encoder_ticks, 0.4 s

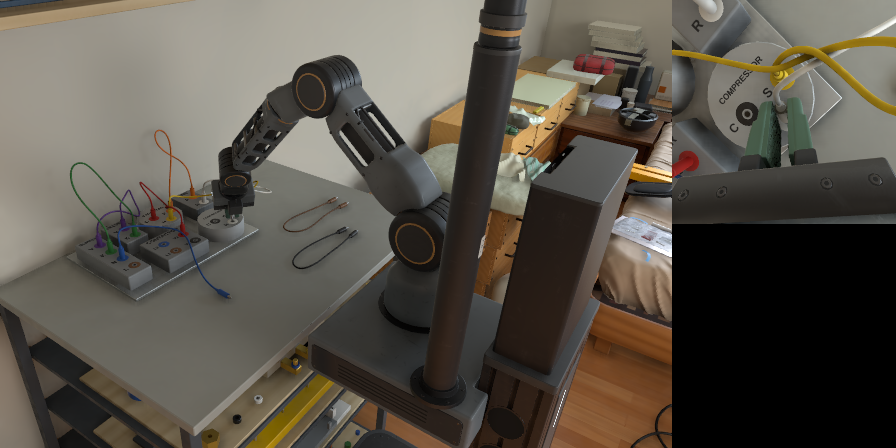R joints 1 42 97 -55 22 85, 623 -73 80, 43 -32 -84, -61 -79 0, 11. Torso joints 518. Base. Camera -283 806 772, 48 -72 -50, -82 -58 4
2064,2526,3156,1421,2303,3012,11,518,0,0,2048

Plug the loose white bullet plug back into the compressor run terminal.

2061,2535,3158,1397,2298,3039,0,518,0,0,2048
